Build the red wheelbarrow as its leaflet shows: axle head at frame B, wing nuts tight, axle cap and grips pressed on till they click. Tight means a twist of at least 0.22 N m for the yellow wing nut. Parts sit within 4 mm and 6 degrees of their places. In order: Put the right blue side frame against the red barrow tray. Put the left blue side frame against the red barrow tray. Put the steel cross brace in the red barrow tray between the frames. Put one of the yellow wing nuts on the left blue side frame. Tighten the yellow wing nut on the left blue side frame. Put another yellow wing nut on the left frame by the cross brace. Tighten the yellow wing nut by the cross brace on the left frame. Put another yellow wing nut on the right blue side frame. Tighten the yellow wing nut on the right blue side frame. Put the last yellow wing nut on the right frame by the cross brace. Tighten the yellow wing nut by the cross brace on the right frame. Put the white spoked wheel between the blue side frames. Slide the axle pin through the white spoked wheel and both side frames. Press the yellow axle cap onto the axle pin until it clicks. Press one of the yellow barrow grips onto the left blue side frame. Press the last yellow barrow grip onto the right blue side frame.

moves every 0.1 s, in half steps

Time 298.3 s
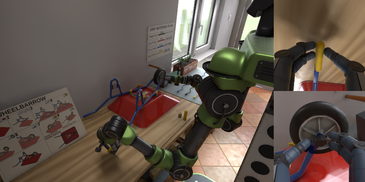C528 R549636558426521564567533566036t500473645i512526647m488526647e643668468 L467668410507597524411495545014t500517645i512485646m488486647e549665386

hold
hold
hold
hold
Rt500504500i500495500m500495500 L503500501i500501500
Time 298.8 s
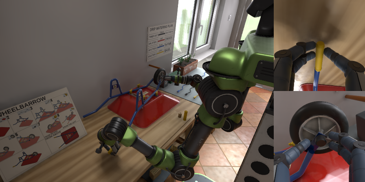C528 R549636558426521564567533566036t500473645i512526647m488526647e643668468 L467670410507597524411495546014t500517645i512485646m488486647e551666386

R503498501501500502500 L501502502t500499500m500501500
Rt500504500i500495500m500494500 L502504504500502500500t500501500i500499500m500499500
Rt500504501i500495500m500494500 L503508505
R502500499t500504501i500495500m500494500 L503508505503504501500
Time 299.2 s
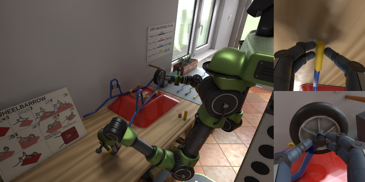C528 R549635558426520565567533566026t500477645i512521647m488520647e643668468 L467671411507597524412495546016t500518646i512484646m488485647e551666386

Rt500505500i500495500m500494500 L503510505
Rt500506500i500495500m500494500 L503508505503504501500
Rt500506500i500495500m500494500 L502508504
Rt500506500i500494500m500500499 L502506504
